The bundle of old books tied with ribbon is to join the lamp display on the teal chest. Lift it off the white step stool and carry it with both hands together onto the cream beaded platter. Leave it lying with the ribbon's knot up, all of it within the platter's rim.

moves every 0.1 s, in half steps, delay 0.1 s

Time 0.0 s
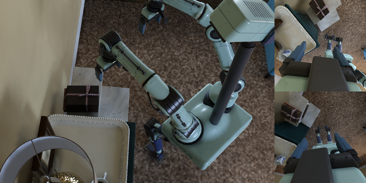C564 R547790477500600500574500568094e614756454 L502791413500600500574500568094e557747364

hold
R500504500 L500504500
R500514500e500516500 L500514500e500514500
R500530500e499534502 L501530498e500530500
R501548498e499550502 L501546498e500546500
R501560498e502554501 L501558498e501552498
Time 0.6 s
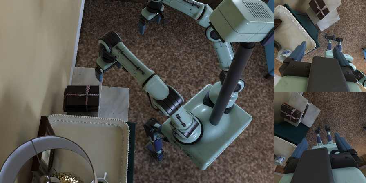C564 R547794477500600500573500568094e614760455 L502794413500600500573500568094e557751364

R500564500e504554502 L500564500e501552498
R499560502e502554501 L499562502e500552500
R499556502e499554502 L499556502e500552500
R500554500e501554503 L499556502e499552502
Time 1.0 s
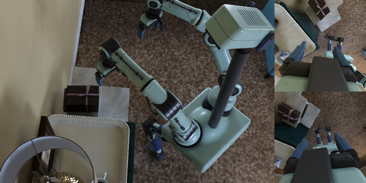C564 R547804477500600500574500568094e615769455 L502804413500600500574500568094e557760364

R500554500e501554503 L500554500e499552502
R500554500e499554502 L500554500e499554502
R499554502e499556502 L500554500e499556502
R500556500e498558504 L499556502e497556501
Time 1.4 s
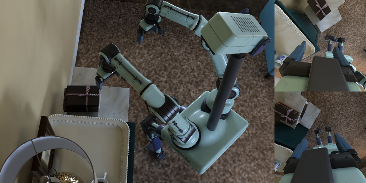C564 R547814477500600500573500568094e615779455 L502814413500600500573500568094e557769364

R500554500e500558504 L499554502e497556501
R500552500e499558506 L500552500e499556502
R500544500e495558504 L500544500e499556502
R500532500e494552504 L501532498e499550502
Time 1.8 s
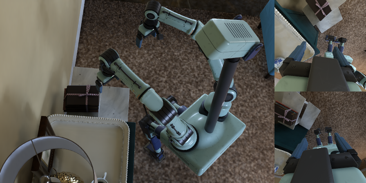C564 R547822477500600500574500568094e615786456 L502822413500600500574500568094e557777364

R501516498
hold
hold
hold
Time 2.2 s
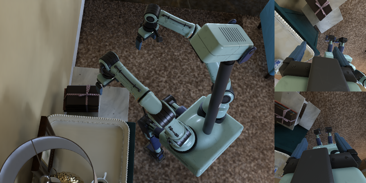C564 R547825477500600500573500568094e614792456 L502826413500600500573500568094e557783364

R499502502 L500502500
hold
R497504501499500502460 L500502500500498500460
R487512498497500505460 L496510500502492501460
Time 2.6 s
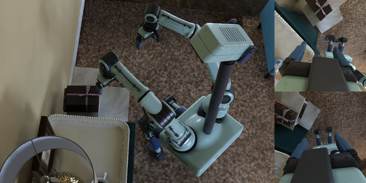C564 R547826477500600500573500568094e614792456 L502826413500600500573500568093e557783364

R476522494495502509460 L490520502504484502460
R458534490494502515460 L481532502507474504460
R444544487492504520460 L476542503509466505460
R434552484491504527483 L472548502511460505500
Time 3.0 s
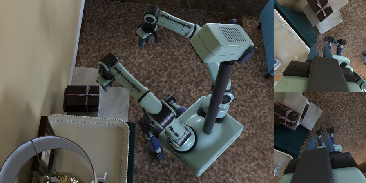C564 R543829476495600498574505567017e614793457 L501828413499600502568499573013e557783364

R429556484490504529500 L471552503512456506500
R428556483489504530500 L471554503512454506500
R428556483487504529500 L470554502512454506500
R428556483486504531500 L470554502512456506500
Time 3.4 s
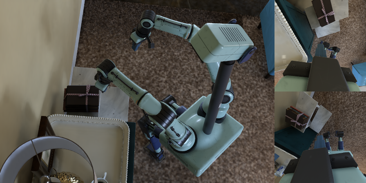C564 R532838473480598493573520565000e615793458 L496837414494600508548496588000e558782362

R427558485486504531500 L470554502512456506500
R427558485489504530500 L470554502512454506500
R427556485489504530500 L470554502512454506500
R428554483489504530500 L468554501512454506500
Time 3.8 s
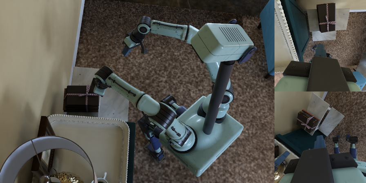C564 R518849470461591486569539561000e613796461 L490848414487598513520490597000e557783362

R428554483489504530500 L468554501512454508500
R427556485489504530500 L470554502512454508500
R427554485489504530500 L470554502512454508500
R429556486489504530500 L470554502512456506500
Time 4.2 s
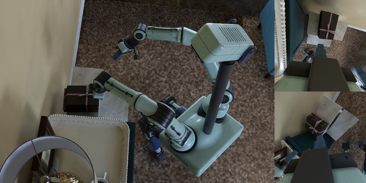C564 R506858468446582481563554556000e609800464 L485857414479597515493483598000e556783363

R429554486489504530500 L468552501512456506500
R429554486487504529500 L469552500512456506500
R429554486486504531500 L469554500512454506500
R429552486488506532500 L470554501512454506500
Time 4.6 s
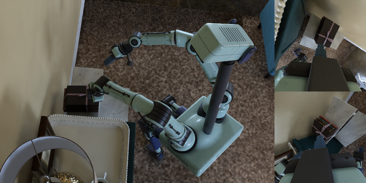C564 R493867465432570477553568551000e604808468 L479866415472595516469476592000e553785365

R431554485489504530500 L470554501512456506500
R431552485490504529500 L470554501512456506500
R433552486490504529500 L471552499512458506500
R435552487488504528500 L471552499512458506500
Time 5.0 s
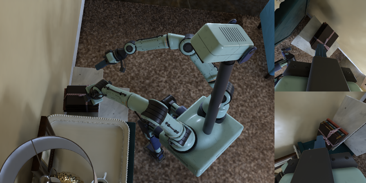C564 R482876462421556475542579545000e598822474 L474875415464592514447468578000e549787368

R438552489488504528500 L473554500511460505500
R440552490489504526500 L473554500511460505500
R445554490492504525500 L475556501508464506500
R447558489493504523500 L477560502508466506500
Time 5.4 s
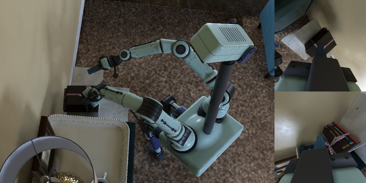C564 R471885460413542473530587538000e593841477 L469884415459590511431461561000e544790372

R456562489492504520500 L481562502509470505500
R471562492 L487560504507478504500
R485552494496502507500 L492550503
R495532497 L498532504
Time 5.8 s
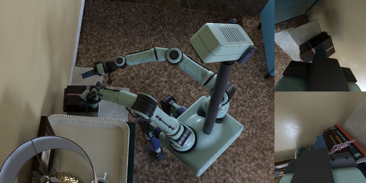C564 R464896458409531474522591534000e590859476 L466895415455589508423457548000e539795378

R499516497
hold
hold
hold
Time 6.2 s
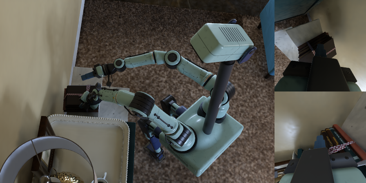C564 R464898458408530474521592534000e590861476 L466898415454589507423457547000e538795379

R499516497 L500516500
R499532497 L498532499
R498546495499500502500 L498546499498498499500
R498550495501500503500 L498550499
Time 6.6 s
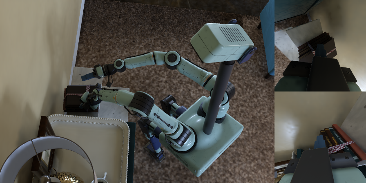C564 R464901458408531474521592534000e589863475 L466900415454589507423457547000e538796380

R499550493 L498550499
R499546493 L498546499
R498534486 L498534508
R500520482 L499520515
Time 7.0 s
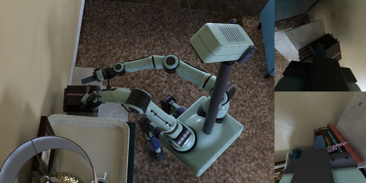C564 R463910457408530474520592534000e589872472 L466909415455589506423457547000e534801386

R501508476 L497506523
R501502471 L498500526
R500494464 L498490526
R500482460 L498480530
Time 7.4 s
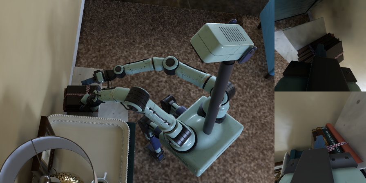C564 R463911456407529476520592535000e589872473 L466911417455589505422458546000e534802388

R501458458 L497456532
R500434460 L499432533
R500422460 L501422534
R500432460 L503432533
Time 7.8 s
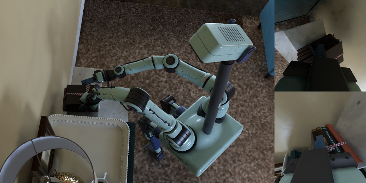C564 R463907456407531479522591535000e589867474 L465907417456590502421460546000e535800386

R500454460 L501454532
hold
hold
hold
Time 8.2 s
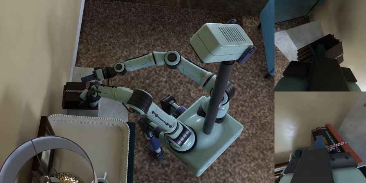C564 R464900456407531479522591535000e590860475 L465899417456590501421460546000e537797383

hold
hold
hold
hold
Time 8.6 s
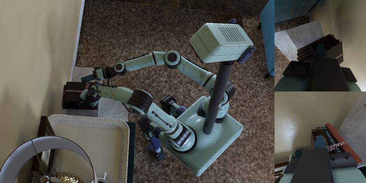C564 R463900456407531479522591536000e590860475 L465899417456590501421460546000e537797383

hold
hold
Re492496494
hold
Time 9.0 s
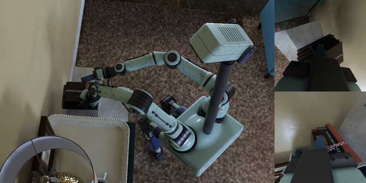C564 R463900456407531479522591535000e590860475 L465899417456590501421460546000e537797383

R500486457
Re491492491
hold
hold
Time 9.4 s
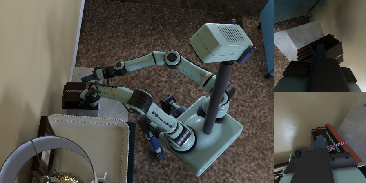C564 R464900456408532479523591536000e589860475 L465899417456590501421460546000e537797383

Re492486489
hold
hold
Re489476486
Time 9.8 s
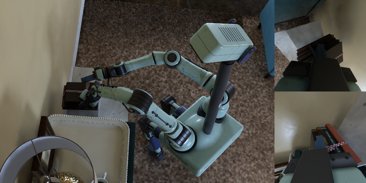C564 R463901455408532479523591536000e589859475 L465899417456590501421460546000e537797383

hold
Re487460478 L503486533
Re484458474
Re482452469
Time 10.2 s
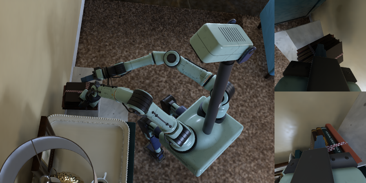C564 R463901455408532478523591535000e587854472 L465899417456590501421460546000e537797383

Re480454465
Re480456460 Le505496498
R500484460e478458455
Re479462453
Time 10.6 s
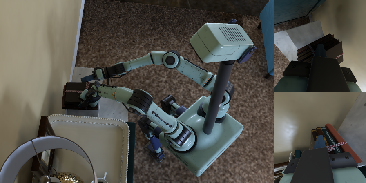C564 R463901455408532478523591536000e585849469 L465899417456590501421460546000e537797383

Re478466451
R500476460e483466455 L502480535
R500456457e491460466 L502462530
R501432454 L504436527512508504500
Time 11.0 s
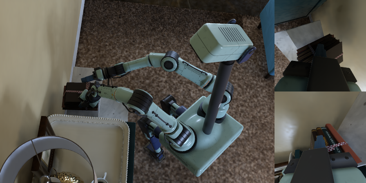C564 R464900455408532478523591535000e582842461 L465899416456590501420461546000e537797382

R501404449 L505408521
R503380445495492504500 L504384518512510504500
R503362441495494506500 L504366513
R504350439495494506500 L506354510
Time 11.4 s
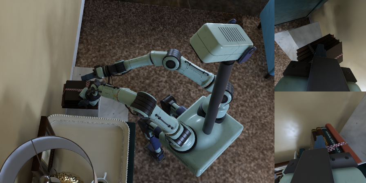C564 R464890454408532479524591535000e584834460 L466888415456590501421461547000e541793377

R505346437 L507350508
R505342437 L509350509509510505500
R505342437495492506500 L507350508
R506342436495494506500 L509350505510510503500
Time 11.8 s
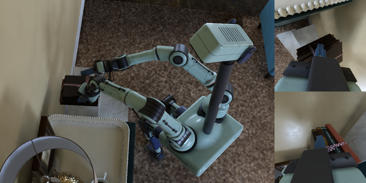C564 R465865450407532480524591535000e591817458 L466863411456590502422460548000e551786367

R507344429 L509350500512510504500
R510348420 L513354489
R514356404495492504500 L517364471509510505500
R522372383495492504500 L523380451
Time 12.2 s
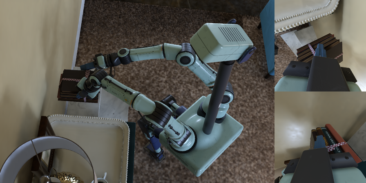C564 R467844445407532482524591534000e594808451 L467843406456590503422460549000e555784363

R526392363495494504500 L529400430510510503500
R532414346 L533424414510510503500
R534440333495492504500 L535446401
R537460328495492504500 L536468395508510502500
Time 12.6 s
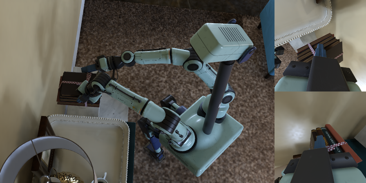C564 R470828431406531484525591534000e599798438 L470826392456590504424460550000e563781355

R538478326 L537482393
R540486325495492502500 L538494391
R541490323 L539498389508508502500
R541490323496492503500 L539502389
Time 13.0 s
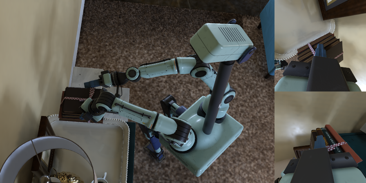C564 R477825406406531486525591533000e605792423 L476823367456589505425460552000e576781344

R540492325e515498431 L538502391508508502500
R538494329e507504447 L536504395
R537500335e494510468 L534510403509508500500
R534508351495492502500e490514470 L531520417509508500500
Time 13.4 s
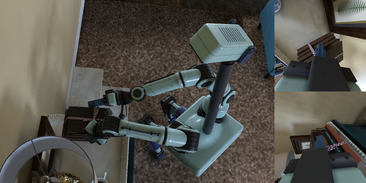C564 R482827386406531486525591534000e607792415 L481825347455589506425459552000e582782337

R528520375 L524534440
R523530402 L518544469
R516534429 L511546497
R512532450 L507542517
